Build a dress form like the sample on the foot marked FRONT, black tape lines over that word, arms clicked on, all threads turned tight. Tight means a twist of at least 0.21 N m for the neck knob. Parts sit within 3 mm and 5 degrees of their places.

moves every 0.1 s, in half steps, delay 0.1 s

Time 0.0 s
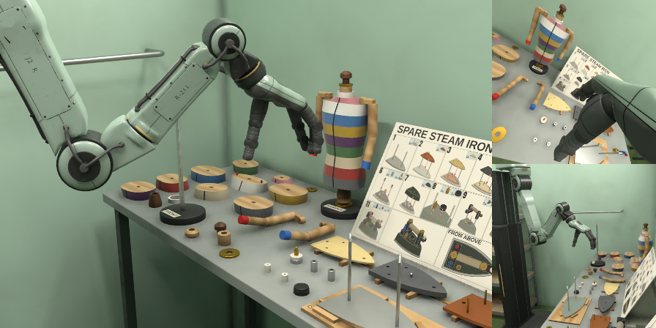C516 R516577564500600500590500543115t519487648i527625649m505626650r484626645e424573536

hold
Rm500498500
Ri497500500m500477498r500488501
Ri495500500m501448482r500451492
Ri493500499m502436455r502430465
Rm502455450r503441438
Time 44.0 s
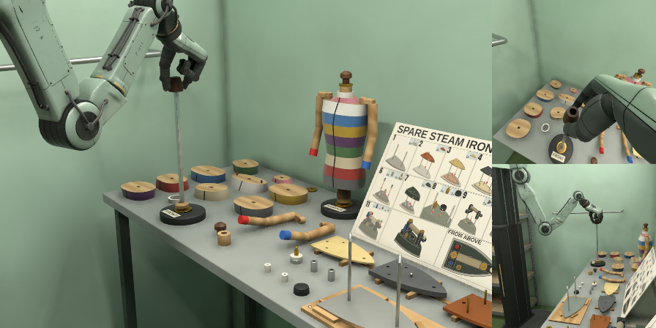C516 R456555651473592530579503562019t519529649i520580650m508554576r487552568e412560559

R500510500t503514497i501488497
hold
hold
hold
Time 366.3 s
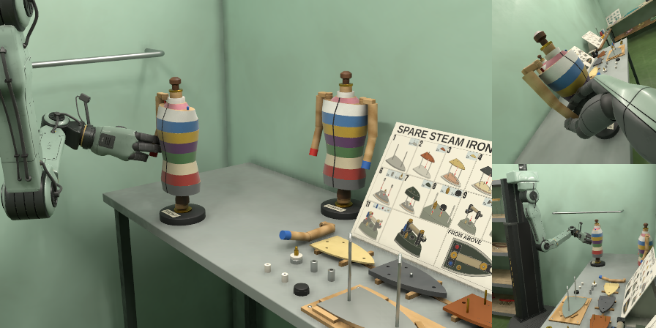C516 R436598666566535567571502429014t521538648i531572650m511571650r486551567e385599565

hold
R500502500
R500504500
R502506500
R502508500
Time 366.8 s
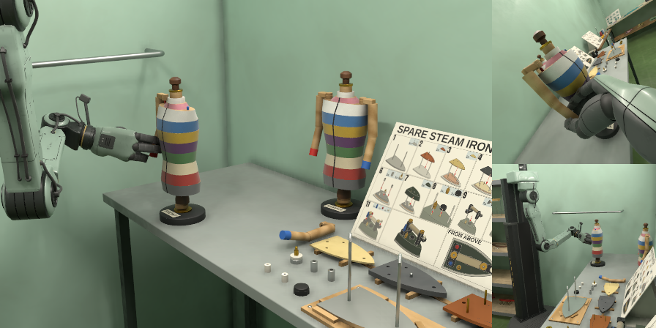C516 R436599666566535567571502429014t521538648i531572650m511571650r486551567e385599565

R500508500
R500508500
hold
hold
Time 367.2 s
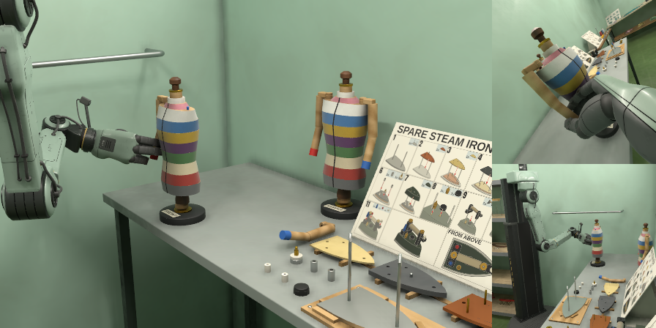C516 R437601666566535567571502429014t521538648i531572650m511571650r486551567e385599564

hold
R500504500
R500508500
R500510500t504536485m496480490
R500512500
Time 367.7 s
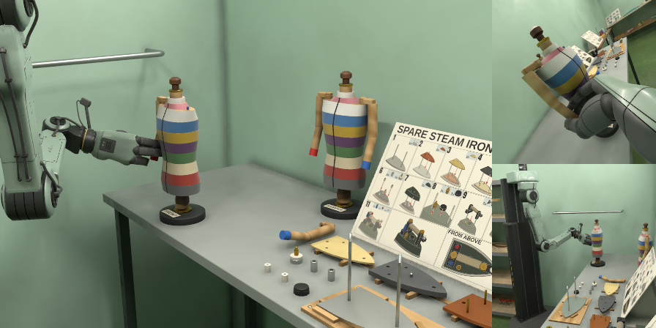C516 R437601666566535567571502429014t521538648i531572650m510571650r486551567e385599564

R500514500
R500518500
R500518502
R498518501
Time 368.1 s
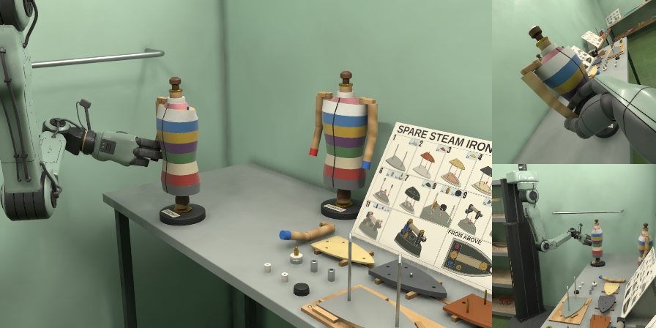C516 R437602665566534567571502429015t522538648i531572650m508572650r486551567e385599564

hold
Rt501535485m499480489
hold
hold
R500508502t498535485m497479489
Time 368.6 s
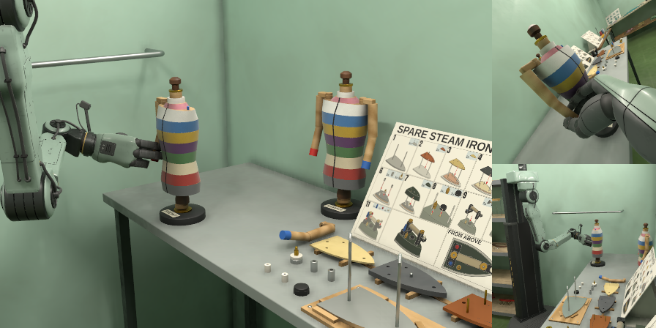C516 R437603665566534567571502429014t524539648i531572650m510572650r486551567e385599564

R500502502
R500498502
R500494502t498527490i498488496m497484492
Rt500509498i500496499m499494498
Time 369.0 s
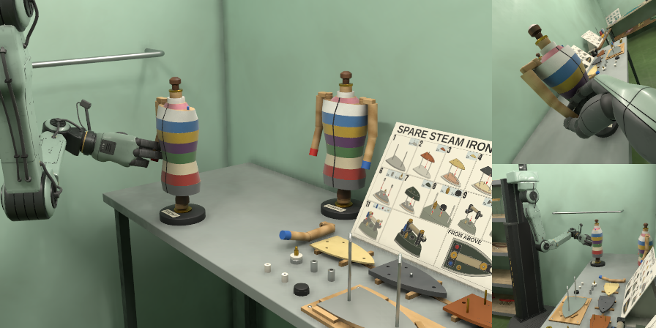C516 R437602666566535567571502429015t523538648i531573650m508572650r486551567e385599564

Rt501500500i501500500m501500500
Rt501500500i500501500m501501500
Rt501500500m501501500
Rt500500499i499501499
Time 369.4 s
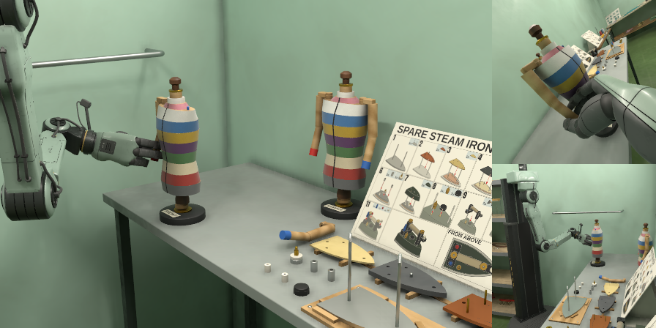C516 R436602666566535567571502429019t524537649i531575650m509574651r486551567e385599564

Rt500497499i500502499m501503499
Rt499495500i500505500m500507499r500499503
Rt497496500i500505500m499508498r500499506
Rt497499500i500503500m499508499r500499506
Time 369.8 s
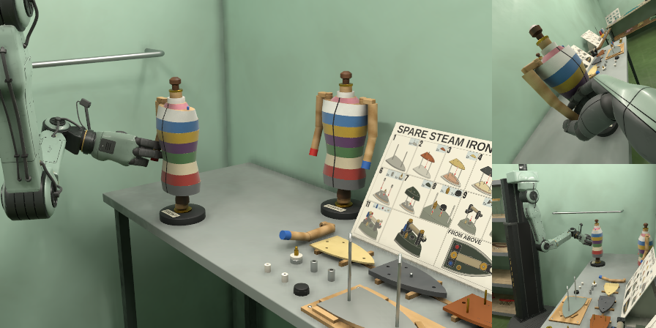C516 R436602666566535567571502429026t523533648i531579650m509577649r486550570e385599564

Rt497500500m499507500r500499507
Rm499506501r500499506
Ri500499501m499506502r500499505
hold
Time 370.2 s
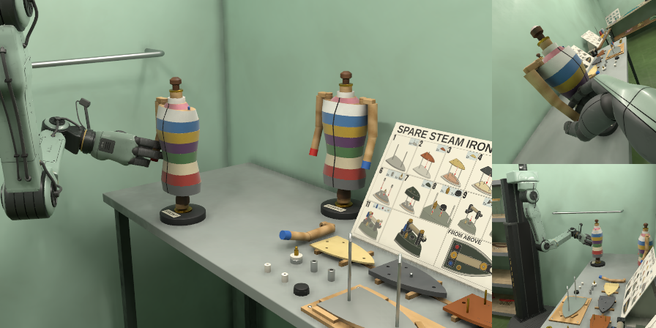C516 R436601666566535567571502429028t520532648i531580650m508579648r486549578e385599565

Ri500499500r500499501
R500500492t500497501i500503500m500508502
R483490471m501509502
R465478444498498501500t500498500
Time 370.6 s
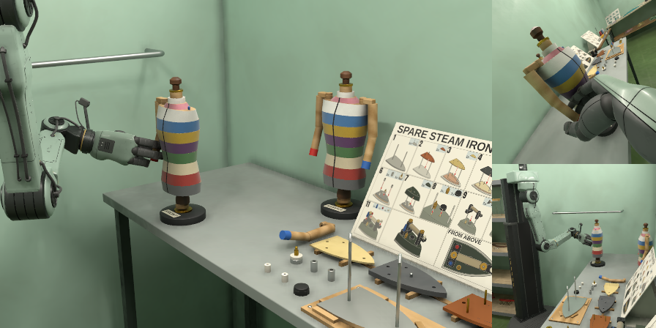C516 R434600664566535567571502429034t520530649i531582650m507584650r486548579e385599563

R473480419495496505500
R497488404490496508500m500497500
R529494402481496510500m500495499
R556498409476496515500
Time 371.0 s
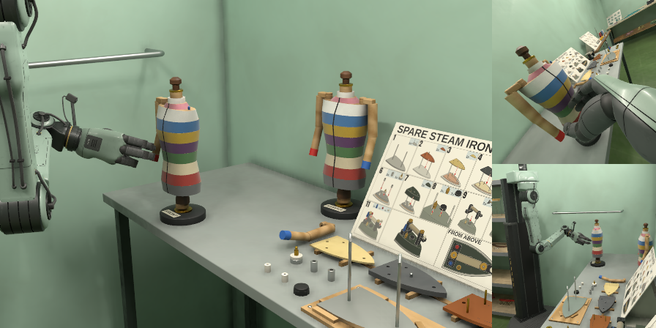C516 R434597642560547565573500432034t520530648i531582650m508584650r486548579e387601546

R569500420471498517500
R576498428469500517500m500499500
R578498437469500517500
R580496442469502517500
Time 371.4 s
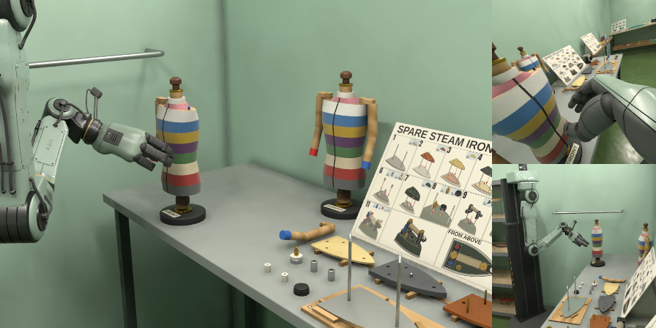C516 R449598628552566554575496434034t520530648i531582650m508583650r486548579e387601537

R583496448471504517500
R583498455473504516500
R587502458474504514500
R591502459477504511500
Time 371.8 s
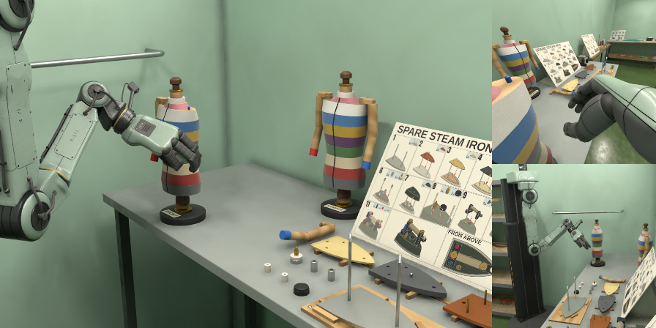C516 R469598615542583537574492434034t520530648i531582650m508583650r486548579e388601545

R596506460479506509500
R600510463481508510500
R603514466483508510500
R602520470483510510500
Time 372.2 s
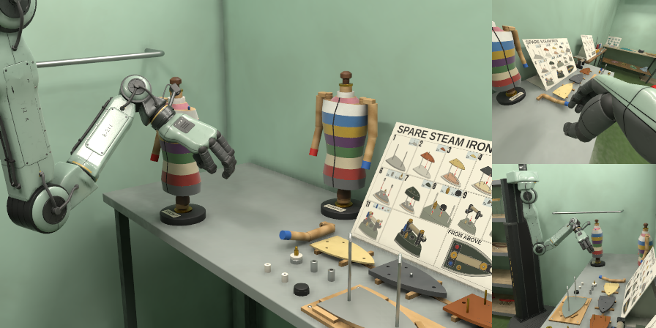C516 R491601606535591524572490432034t520530648i531582650m508583650r486548579e396600555

R597526473479512511500
R590530477475512517500
R579532482472512520500
R563532487472512520500
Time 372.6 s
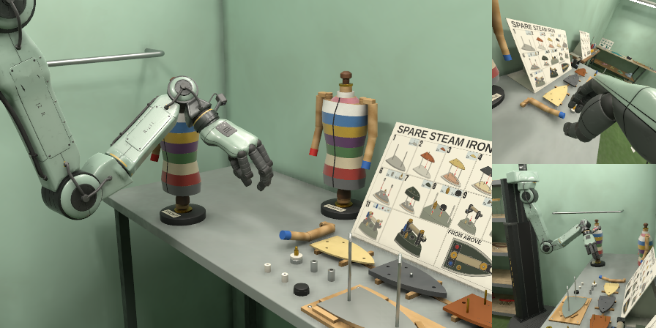C516 R509608601523597504568487428034t520530648i531582650m508583650r486548579e412596565

R550534490472512522500
R542534490471512524500
R537534493474510522500
R532536494476508523500
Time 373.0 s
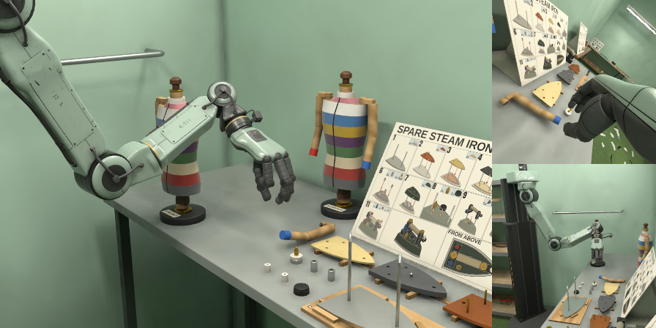C516 R516615598507599484565484425034t520530648i531582650m508583650r486548579e426589575

R528538495476508523500
R524538494478508521500
R517538496484506517500
R511536497489504512500
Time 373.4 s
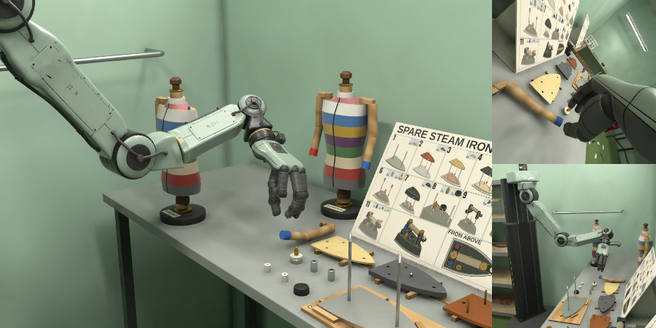C516 R521624596489594469563482424034t520530648i531582650m508583650r486548579e437580582

R505526497
R502512500500500502500
hold
R500500500
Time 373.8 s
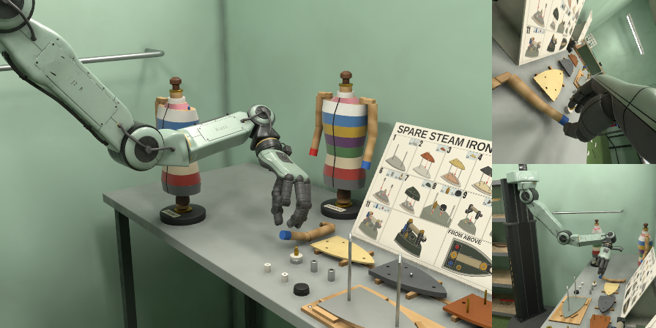C516 R521628595486593466563482424034t520530648i531582650m508583650r486548579e439578583

hold
hold
hold
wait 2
R505510503500502500500
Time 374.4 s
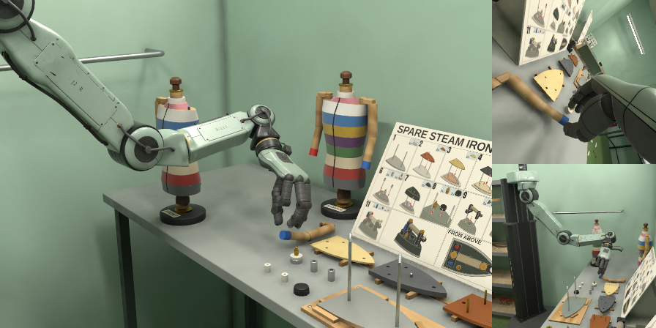C516 R521628595486593466563482424034t520530648i531582650m508583650r486548579e439578583

R509522504
R508528502
R504530501
R502526500
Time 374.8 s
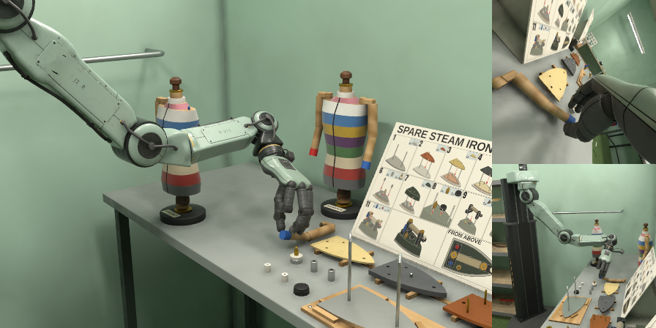C516 R523634596485593466562482424034t520530648i531582650m508583650r486548579e441576584

R500520500
R500510500
hold
hold
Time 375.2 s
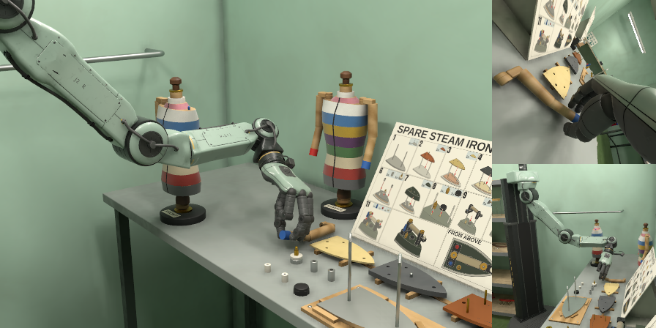C516 R523636596486593467562482424034t520530648i531582650m508583650r486548579e441576585

Rt500501500i500497500m500498500
Rt500504500i500493500m500495500
Rm500495500
Rt500504501i500493500m500495500
Rt500504501i500493500m500495500
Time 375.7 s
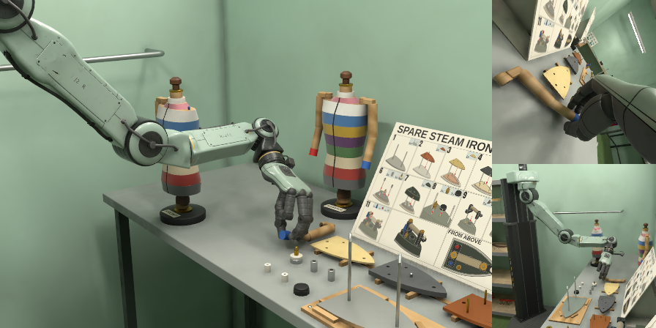C516 R523636596486593467562482424025t520533648i531576650m508578650r486548579e441576585

Rt500504500i500493500m500495500
Rt500501499i500498499m500494499
Rm500494500
Rt500510498i499493498m500498499
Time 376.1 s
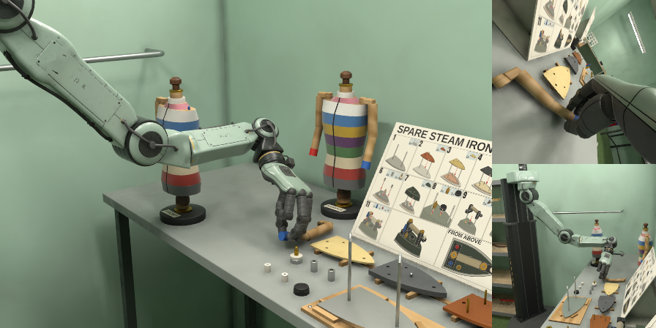C516 R523636596486593467562482424019t520533649i531572650m508571650r486548579e441576585

Rt502525493i498487496m499493496r500501497
Rt504537486i497481493m499487492r500500496
Rt505539484i496479492m499483491
Rr500500497
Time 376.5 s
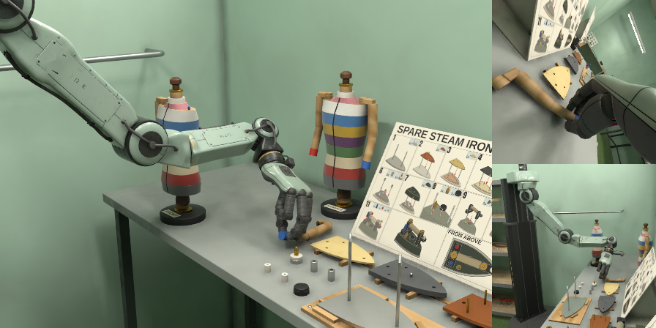C516 R523636596486593467562482424015t519537649i532570650m508572649r486549576e441576585

Rr500500497
Rr500500497
Rr500501497
Rr500501497
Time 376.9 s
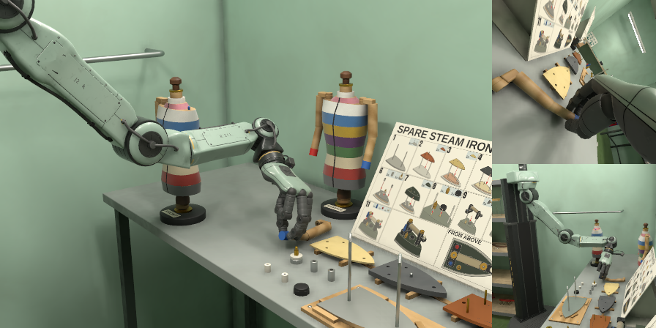C516 R523636596486593467562482424015t519537649i532570650m509572649r486549572e441576585

R498496500
R498464500500500498500t506538484r500501497
R498432500503500495500
R495430497509500488500
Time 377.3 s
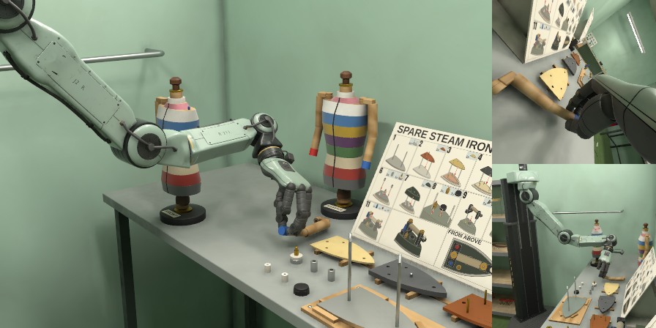C516 R523629596488594468562482423015t519537649i532569650m509572649r486550569e439578583

R487444493515500483500r500502499
R483456492518498478500
R482464491519498474500
R476468490521500472500
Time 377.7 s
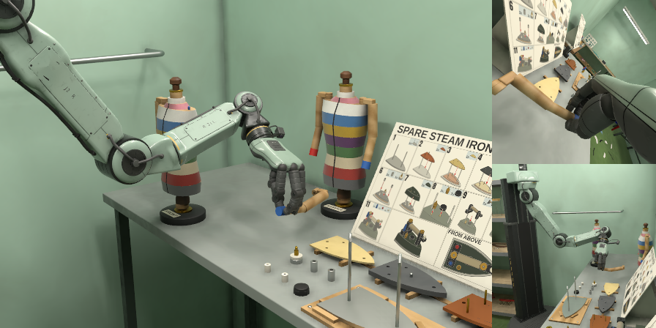C516 R520618595504598481560482422015t519537649i532569650m509572649r486552568e430586576

R473470491524500471500
R471472491524498471500
R465472491524498471500
R458470494524500471500
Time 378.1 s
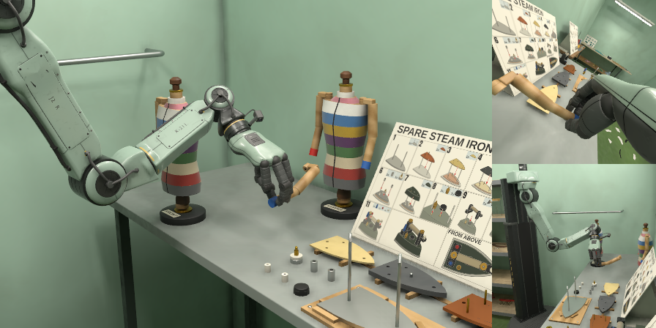C516 R514611594526596499557483419015t519537649i532569650m509572649r486552568e416594567

R450466494524500471500t508538484
R437460495522500470500
R422456499524500471500
R412454505524502471500
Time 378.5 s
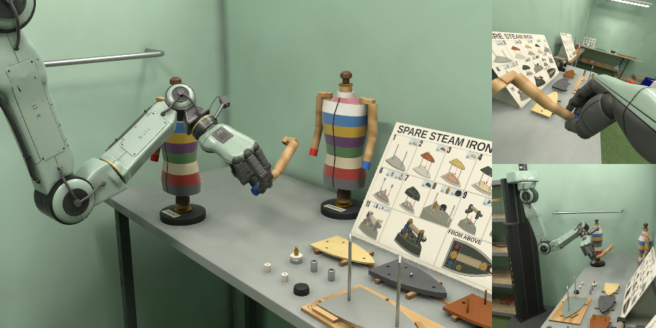C516 R501602594547587515553486417015t519537649i532570651m509572649r486552568e400600556

R404456511521502472500
R403464519521500474500
R406476528520500476500
R415484535520498476500
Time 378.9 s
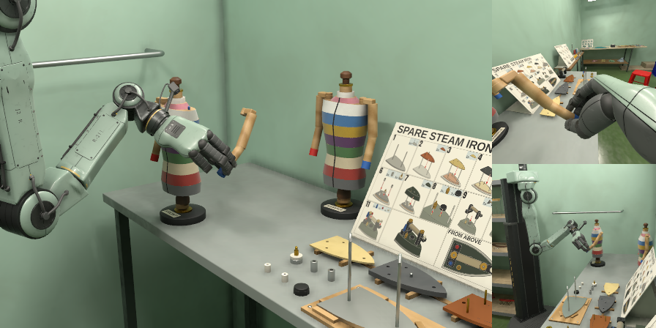C516 R479592600566569529550489414015t519537649i532570651m509572649r486552568e387601544

R421494542520498476500
R426502550520498476500
R432510559522496477500
R438518567523496475500
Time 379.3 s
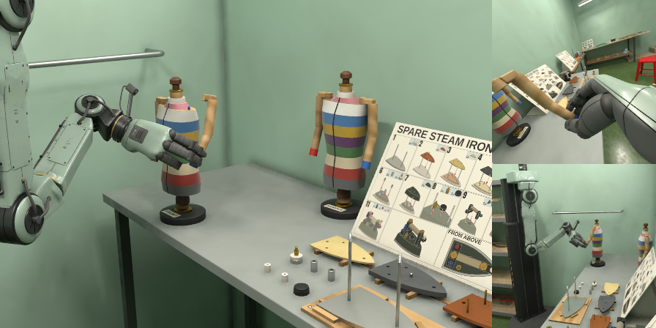C516 R465592610576552538549492413015t519537649i532570651m509572649r486552568e386601536

R457526572523496475500
R480534571520496478500
R502534558514496485500
R519528540508496494500
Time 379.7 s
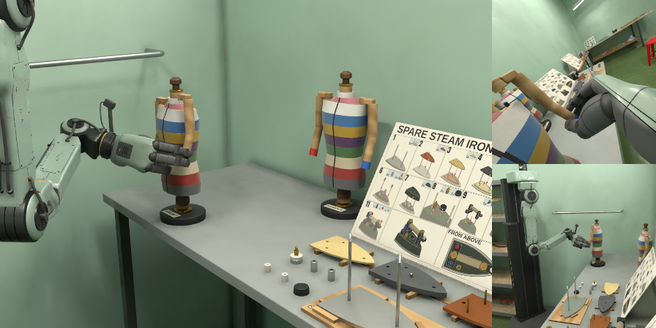C516 R461598626583532546550496414015t519537649i532569651m509572649r486552568e387601541

R518520519502498499500
R507508506
hold
hold
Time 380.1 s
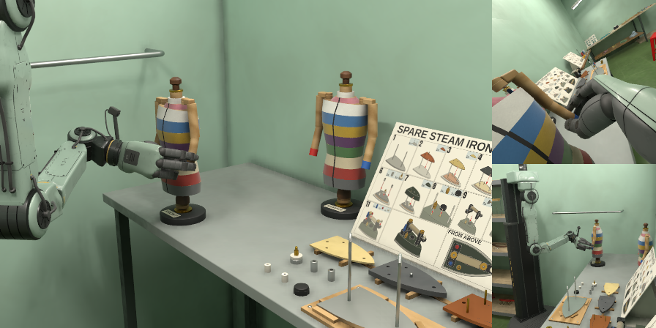C516 R462600627583531547550497414015t520537649i532570651m509572649r486552568e387601542

hold
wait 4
Rt508538484i495479491
hold
hold
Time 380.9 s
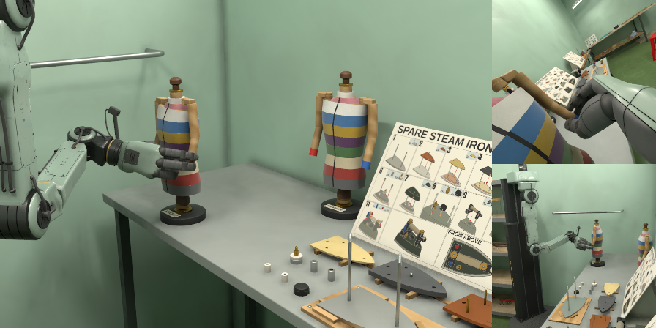C516 R462600627582532547550497414015t520537649i531570651m509572649r486552568e387601542

R503500505502502507500
R504500507503504511500
R503500505501504511500
R501504504500502508500
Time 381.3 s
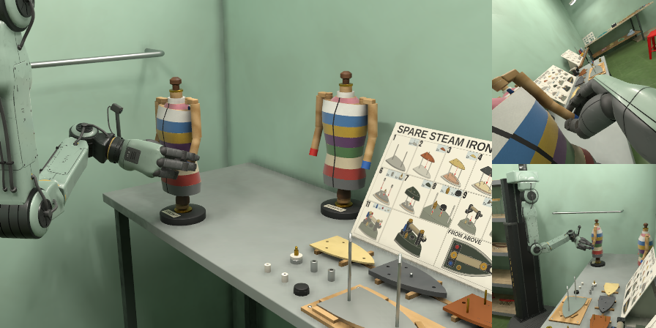C516 R463600628582535546549501413015t520537649i531570651m509572649r486552568e388601545

R500502502501502504500
hold
R500500500
hold
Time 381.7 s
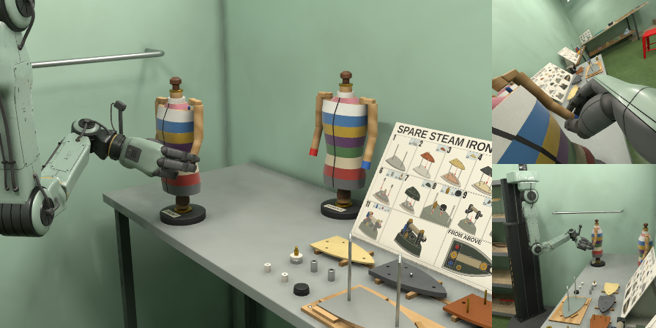C516 R463600629581537545548502412015t520537649i531570651m509572649r486552568e388601546

hold
R500502500
R500506500
R500508500
R500508500
R500508498
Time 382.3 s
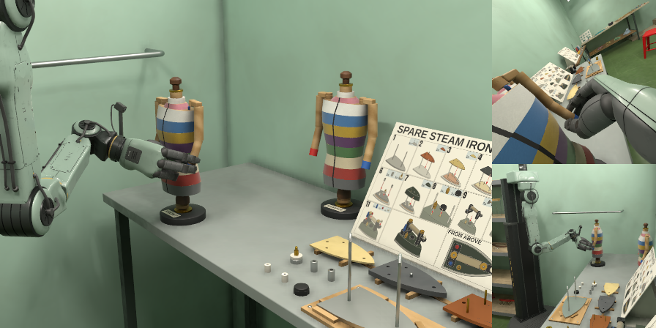C516 R463601629581537545548502412015t520537649i531570651m509571649r486552568e388601546

R500500498
R500498498
hold
hold
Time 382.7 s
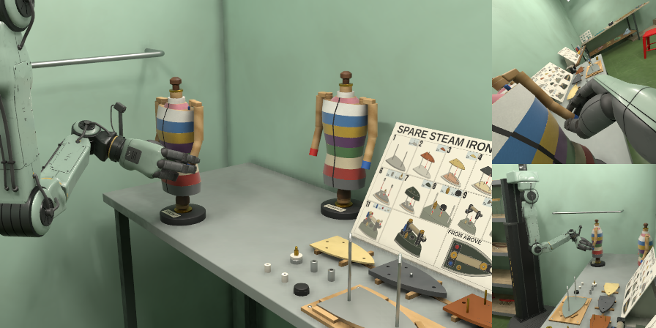C516 R463601629581537545548502412015t520537649i531570651m509571649r486552568e388601546

hold
hold
R499494496499498496500
R498490493499496489500
R498492493499496489500
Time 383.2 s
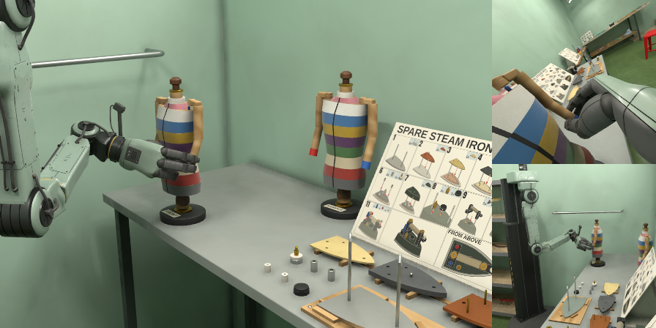C516 R463600628582535546549500413015t520537649i531570651m509571649r486552568e387601544

R497496495498496491500
R499500498
hold
R500500500500500498500
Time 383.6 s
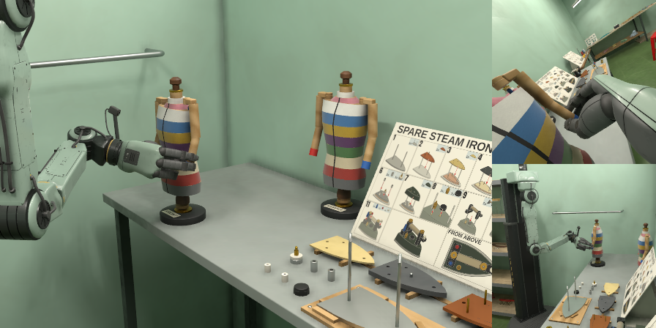C516 R462600627582532547551497414015t520537649i531570651m509571649r486552568e387601542

hold
hold
hold
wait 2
R504500501501496504500
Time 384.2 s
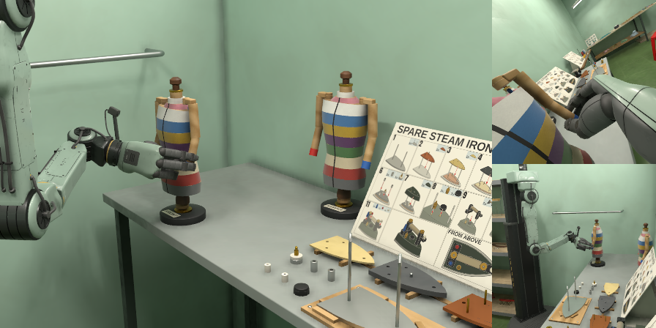C516 R462600627582531547551497414015t520537649i531570651m509571649r486552568e387601542

R505500503504494507500
R505504503505494505500
R504506501
R502504500500498500500
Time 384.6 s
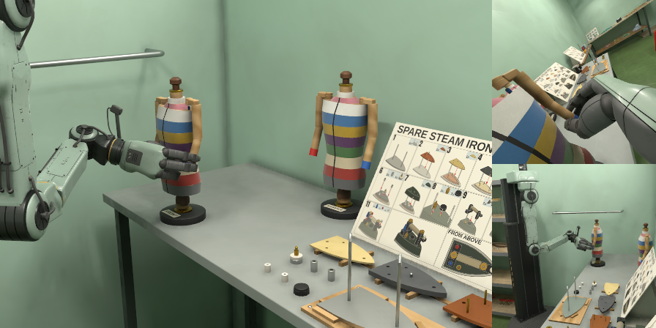C516 R463601628579533551554501416015t520537649i531570651m509571649r486552568e387601541

hold
hold
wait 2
R500504500
R500508500
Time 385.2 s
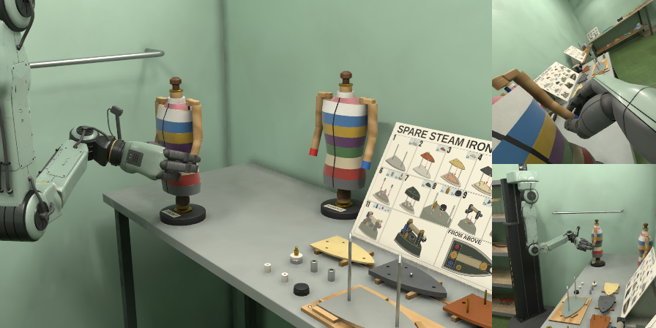C516 R463601628579533552555501416015t520537649i531570651m509571649r486552568e387601540

R500508500
R499508498
R500510498500500502500
R502500500
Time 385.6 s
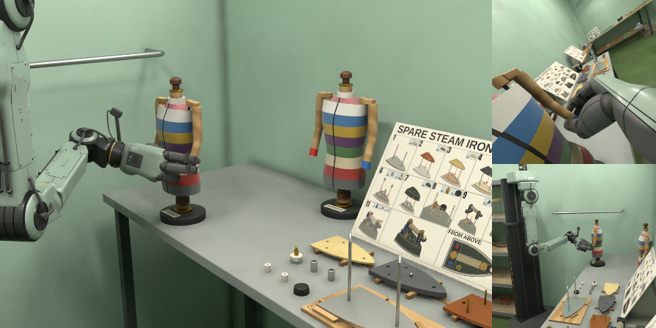C516 R463602628579533552555501416015t521537649i531570651m509571649r486552568e387601540

R502498499
R500500498500500500500
hold
R500500500t505539484m498485493
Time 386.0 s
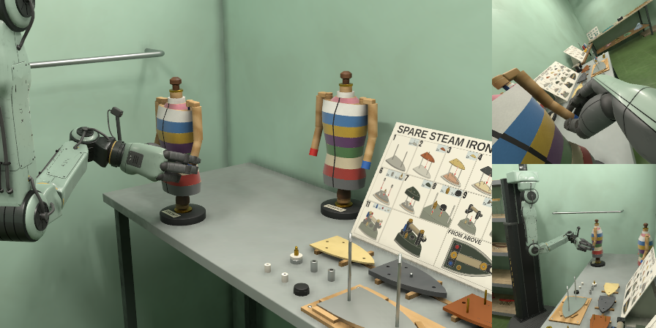C516 R463602628579533552555501416015t521537649i531570651m509571649r486552568e387601540

hold
R500500498
R503502497
hold
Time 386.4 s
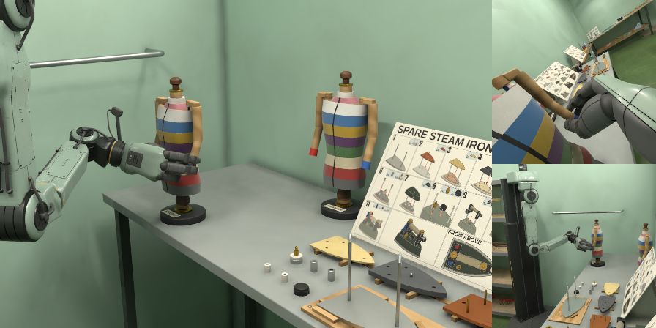C516 R464602628579533552555501416015t520537649i531570651m508571649r486552568e387601540

R502502500
R501502502
R501504504
R497502503
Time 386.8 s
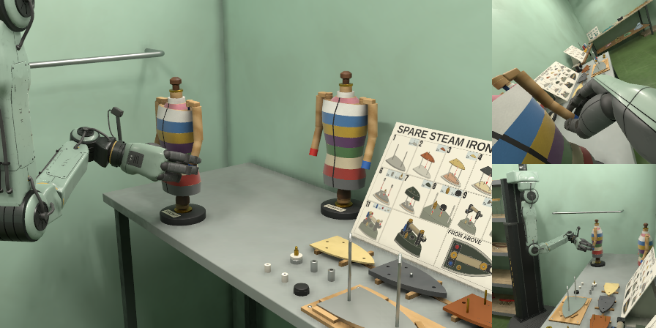C516 R464602628579533552555501416015t520537649i531570651m508571649r486552568e387601540

R496502501
R496502499
R497502497
R499502496
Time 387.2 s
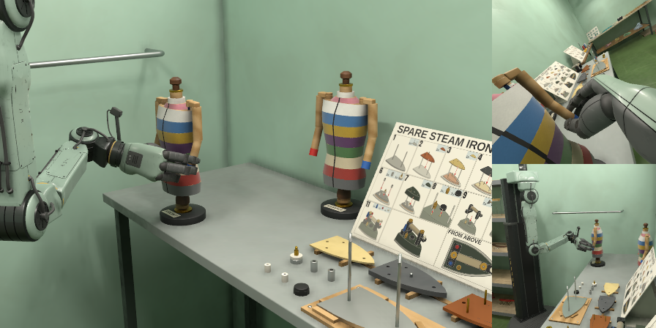C516 R463602628579533552555501416015t521537649i531570651m508571649r486552568e387601540

R501502494
R503502495
R505504497
R504504499
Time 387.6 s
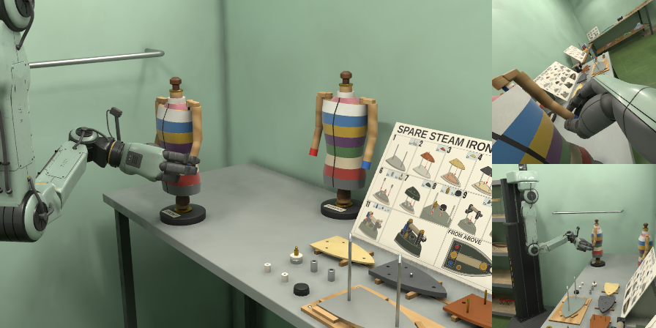C516 R463602628579533552555501416015t521537649i531570651m508571649r486552568e387601540

R501504502
R500504502
hold
Rt504538484m499486493
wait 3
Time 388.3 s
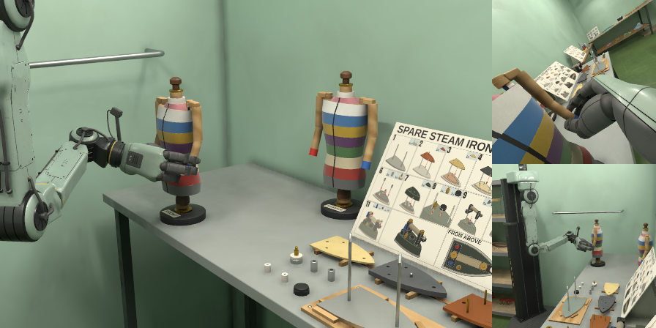C516 R463602628579533552555501416015t521537649i531570651m507571649r486552568e387601540

R500506500
hold
R500510500
hold
R500500500500500500500
R502500499
